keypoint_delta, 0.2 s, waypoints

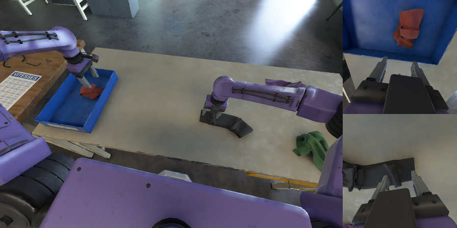R 208 602 345, 1 100 -1, -96 1 27, 62. L -413 500 488, 0 100 0, 21 0 98, 66. Base. Head 12 60. Camera 1466, 0 87 50, 100 0 0

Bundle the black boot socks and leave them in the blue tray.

R501508500499500500499500500 L582500472501501498499500499 B499500500 E498497
